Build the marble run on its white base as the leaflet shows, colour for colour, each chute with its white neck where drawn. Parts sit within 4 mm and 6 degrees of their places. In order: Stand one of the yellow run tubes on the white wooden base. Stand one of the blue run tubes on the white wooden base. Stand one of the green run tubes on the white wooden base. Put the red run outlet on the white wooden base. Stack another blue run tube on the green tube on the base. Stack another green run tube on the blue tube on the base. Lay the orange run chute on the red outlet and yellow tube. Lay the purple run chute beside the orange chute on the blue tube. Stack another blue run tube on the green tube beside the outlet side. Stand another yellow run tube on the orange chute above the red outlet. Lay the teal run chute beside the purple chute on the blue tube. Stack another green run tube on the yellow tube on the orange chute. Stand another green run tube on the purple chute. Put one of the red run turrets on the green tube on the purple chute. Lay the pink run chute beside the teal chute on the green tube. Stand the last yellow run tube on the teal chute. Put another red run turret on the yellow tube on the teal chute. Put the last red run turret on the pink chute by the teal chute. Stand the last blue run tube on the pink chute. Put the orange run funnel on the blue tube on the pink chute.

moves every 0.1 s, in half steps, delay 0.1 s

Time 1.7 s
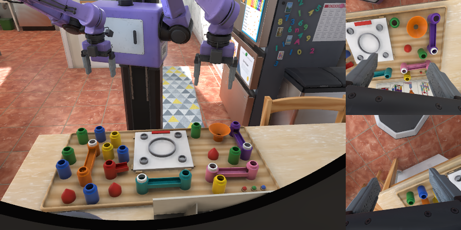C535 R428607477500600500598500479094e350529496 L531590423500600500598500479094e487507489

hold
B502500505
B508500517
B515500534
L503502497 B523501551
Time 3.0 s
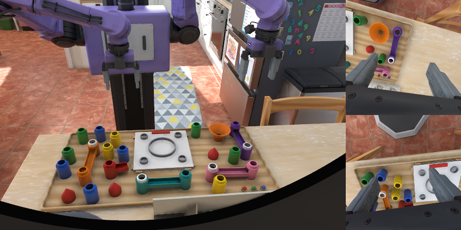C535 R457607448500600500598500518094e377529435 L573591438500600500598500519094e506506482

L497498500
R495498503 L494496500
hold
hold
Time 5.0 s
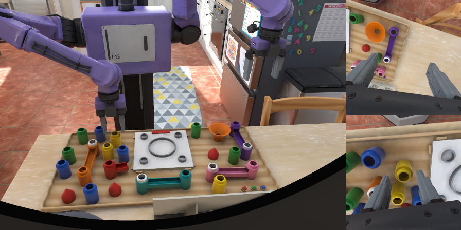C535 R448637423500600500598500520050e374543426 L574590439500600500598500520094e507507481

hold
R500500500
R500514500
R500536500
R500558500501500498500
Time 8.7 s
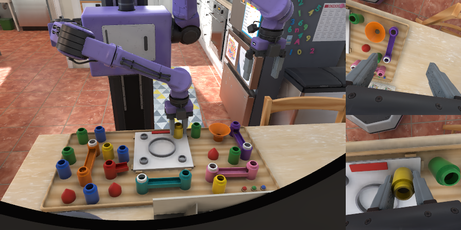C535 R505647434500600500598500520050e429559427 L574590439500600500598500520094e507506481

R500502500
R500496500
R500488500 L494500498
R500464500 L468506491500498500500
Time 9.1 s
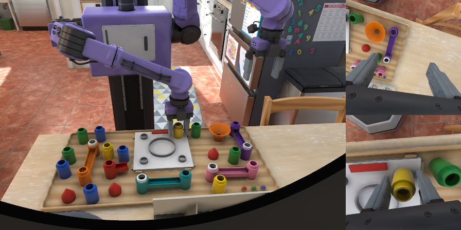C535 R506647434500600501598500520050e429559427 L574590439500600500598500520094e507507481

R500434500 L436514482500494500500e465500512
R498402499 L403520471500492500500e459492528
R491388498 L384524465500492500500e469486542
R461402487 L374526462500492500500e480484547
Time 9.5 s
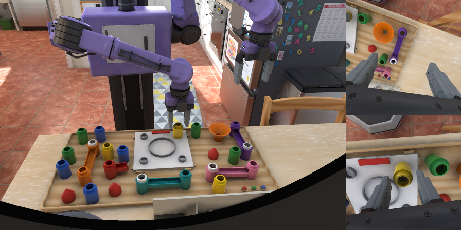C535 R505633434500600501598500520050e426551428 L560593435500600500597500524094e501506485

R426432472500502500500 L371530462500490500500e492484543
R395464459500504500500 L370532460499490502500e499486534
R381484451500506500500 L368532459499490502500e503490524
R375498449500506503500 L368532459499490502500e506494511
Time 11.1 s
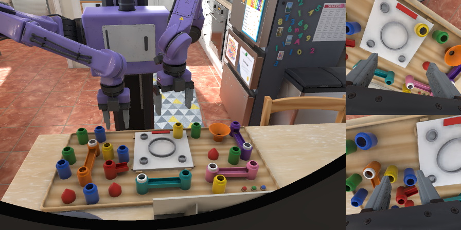C535 R454626414500600500599500512050e376542426 L500610417500600500592500539094e526507481

Le608546477
R502500501 Le606556476
L500500500500500500460e602566475
R474502490500502500500 L474510490500498500460e557560462
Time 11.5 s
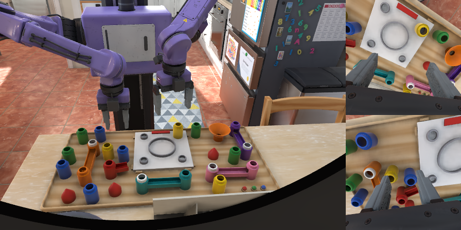C535 R454626414500600500599500512050e376542426 L500610417500600500592500539080e544516477

R435506475500504500500 L433524479500494500470e493542444
R397510460500506500500 L397538469500490500500e434524429
R378512451500506500500 L376548463500490500500e406520425
R375514452500506500500 L373554463500490500500e396528428
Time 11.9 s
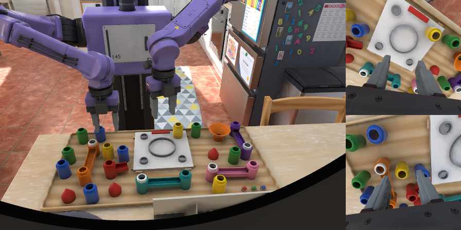C535 R440627409500600500600500510050e364544430 L487615412500600500590499544050e539522466

R382514453 L378560463499490502500e395538432
R394512457499504502500 L386566467499490502500e398546440
R408510465500506503500 L393574467499490502500e401554446
R435508475 L410578475499492502500e415556455
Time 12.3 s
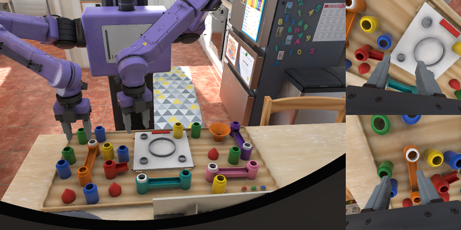C535 R421629402501600500600499507050e350547438 L467626407501600501587499549050e521530455

R464504487 L435578480499492502500e435552465
L464560490e460538479
L486536495
hold
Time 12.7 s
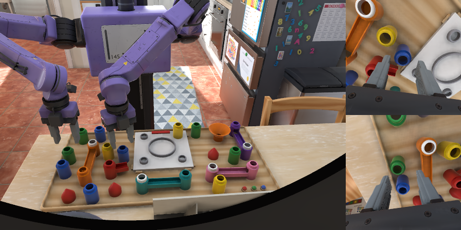C535 R417630400500600500600500506050e348548439 L458637404500600501585499552050e512537450

hold
R500500500
hold
L503514500
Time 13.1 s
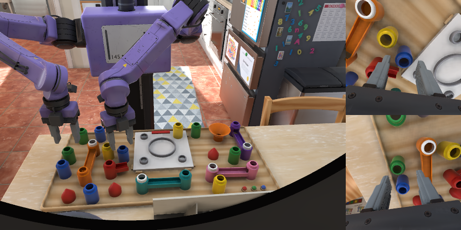C535 R417630400500600500600500506050e348548439 L458637404500600500585500552050e512537450

L503538500
L503560500
L501568498
L500556500
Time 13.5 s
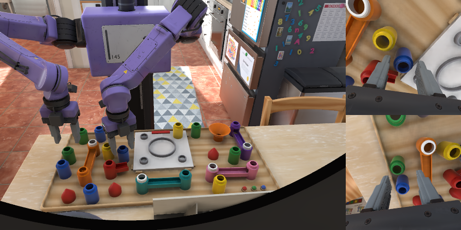C535 R417630400500600500600500506050e348548439 L458645404500600500585500552050e510542448

L500536500497498500460
L499516502497498500460
L500504500498498499460
L500502500500500500500
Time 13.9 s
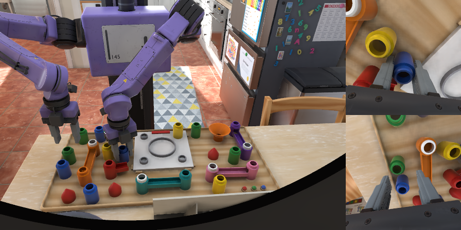C535 R417630400500600500600500506050e348548439 L459649404500600499585500553037e509543448

L500500500
L508482499500514500500e524496500
L521456494500534500500e541484504
L547438488500556500500e568480507
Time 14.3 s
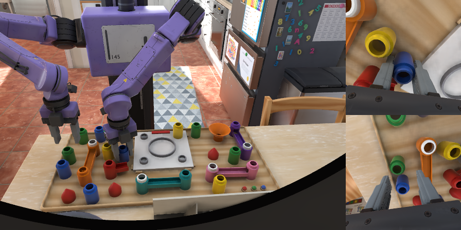C535 R417630400500600500600500506050e348548439 L460647404500600499589500547037e512543448

L577438479500568500500
L588464479500572500500
L581494480500570500500
L556514488501554498500
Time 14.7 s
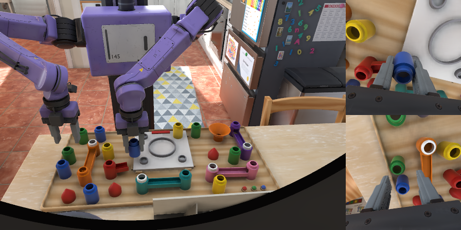C535 R417630400500600500600500506050e348547439 L472639400499600499600501507037e526541449

hold
hold
hold
L500500500500500500500
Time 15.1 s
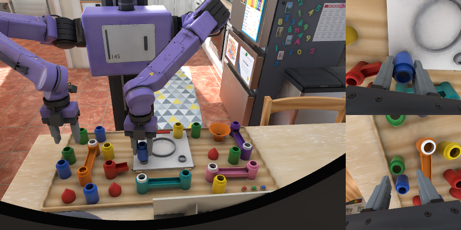C535 R417630400500600500600500506050e348547439 L476641399500600500600500494037e528543449

hold
hold
hold
L503504500
L503510500503500500500
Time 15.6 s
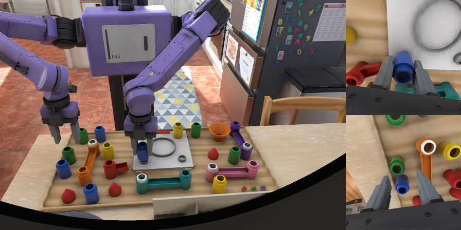C535 R417630400500600500600500506050e348547439 L476641399500600500600500494037e529543449

L504516498
L501520498e502518494
L500522500
L499522502
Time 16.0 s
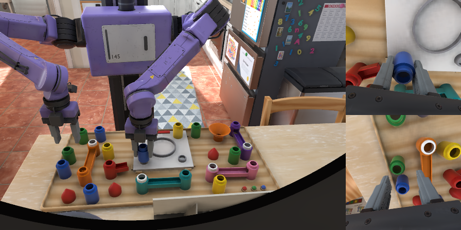C535 R417630400500600500600500506050e348547439 L477644399500600501600500494037e529546448

L500518500
L500512500499500502513
hold
L500502500
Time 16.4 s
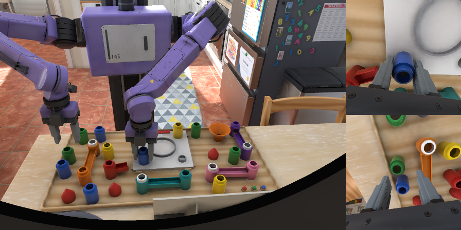C535 R417630400500600500600500506050e348547439 L476647399500600501600500494050e528547447

L500496500
R500500503 L500488500
R500506524498496499500 L500462500
R500512548498492499500 L502430501
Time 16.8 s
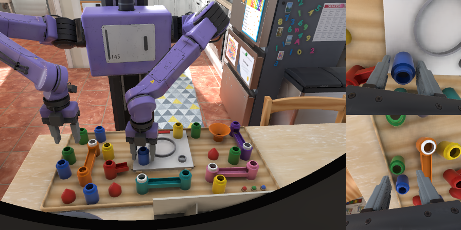C535 R417630400500600500600500506050e348548439 L476646399500600501600501494050e529546448

R499520577500488500500 L510400501498504499500e520450526
R496522592500488500500 L523388501501508498500e532450533
R497524598500488500500 L551404499501516498500e550464533
R499524595500486500500 L579432498501524498500e568478535
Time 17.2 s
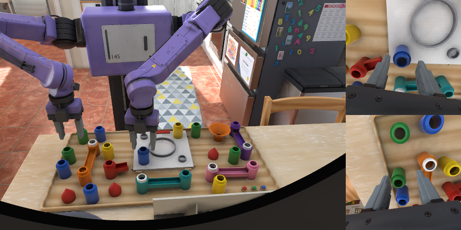C535 R417633413500600499599500512050e343550443 L479630399500600500600500491050e534538453

R500522582502486501500 L602462496500532500500
R500518567503488500500 L613484495500538500500
R501510541 L617496494500540500500
R500504521 L616504495501540498500e576524535
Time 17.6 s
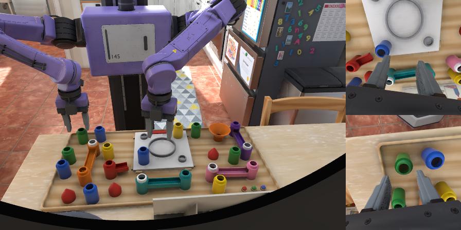C535 R417637426500600500598500519050e341551445 L495623398500600500596500473050e547537459

L615510497501540498500e573530535
L615514497501540498500e570536535
L615518497500540500500
L613518495498540499500
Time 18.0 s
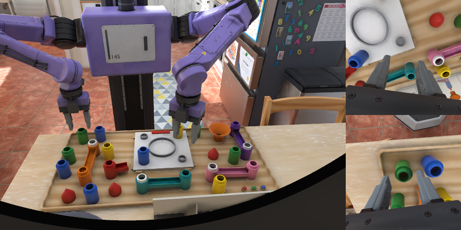C535 R417637428500600500598500520050e340551446 L515625397500600500587500451050e560543464

L609520497498540499500
L603522497498538499500
L588520497500536500500e537534524
L572518497500532500500
